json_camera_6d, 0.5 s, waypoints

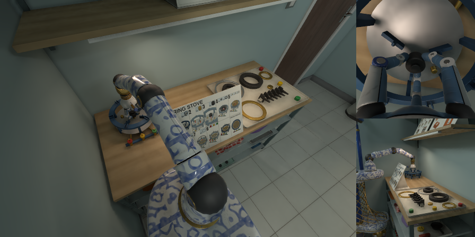R -286 -30 957, 0 62 78, -99 13 -10, 34, tips 0 -24 146, 20 12 147, -21 18 147. Base. Camera 1599, 0 -61 -79
{"arm": {"position": [-0.286, -0.030, 0.957], "rotation": [0.159, 0.773, -0.614, -0.987, 0.125, -0.098], "gripper": 0.034, "thumb": [0.000, -0.024, 0.146], "index": [0.020, 0.012, 0.147], "middle": [-0.021, 0.018, 0.147]}, "base": [0.000, 0.000, 0.000]}

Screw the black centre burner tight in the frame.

{"arm": {"position": [-0.285, -0.031, 0.957], "rotation": [-0.826, 0.444, -0.348, -0.564, -0.648, 0.511], "gripper": 0.019, "thumb": [0.000, -0.007, 0.138], "index": [-0.004, -0.003, 0.132], "middle": [0.002, -0.002, 0.133]}, "base": [0.000, 0.000, -0.001]}
